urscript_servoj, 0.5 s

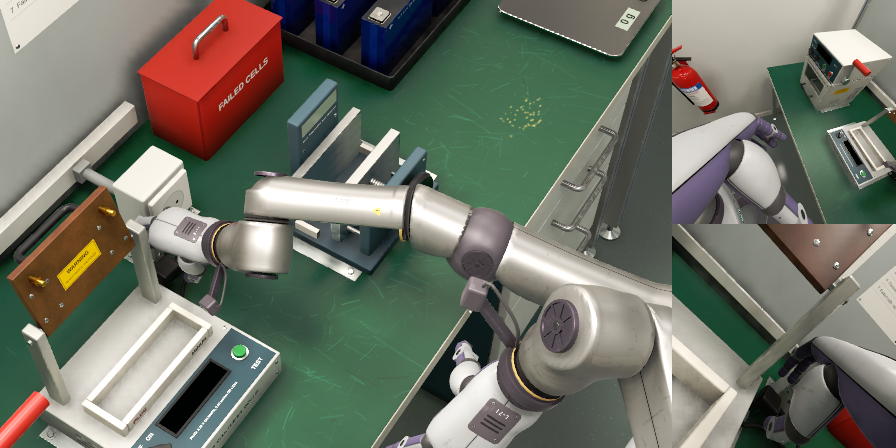R joints -9 70 29 123 -35 -144, 828 -130 889, 32 -17 -93, 94 -8 34, 58, tips 16 14 136, 26 89 138, 5 88 137, -11 31 88. L joints -61 -3 103 -37 93 153, 336 124 1226, 42 -47 -78, -18 -88 44, 106, tips 17 12 136, 28 -115 137, 6 -116 138, -18 -116 134. Camera 200 662 2227, 25 -56 -79, -92 -39 -1
servoj([-0.1547, 1.2247, 0.5086, 2.1438, -0.6136, -2.5087]) # right
rq_move(115) # right
set_thumb([0.016, 0.014, 0.136]) # right
set_index([0.026, 0.089, 0.138]) # right
set_middle([0.005, 0.088, 0.137]) # right
set_ring([-0.011, 0.031, 0.088]) # right
servoj([-1.0714, -0.0611, 1.7976, -0.6478, 1.6224, 2.6745]) # left
rq_move(0) # left
set_thumb([0.017, 0.012, 0.136]) # left
set_index([0.028, -0.115, 0.137]) # left
set_middle([0.006, -0.116, 0.138]) # left
set_ring([-0.018, -0.116, 0.134]) # left

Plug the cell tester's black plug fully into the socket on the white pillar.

servoj([-0.1328, 1.2868, 0.4661, 2.1422, -0.5793, -2.5199]) # right
rq_move(114) # right
set_middle([0.005, 0.089, 0.137]) # right
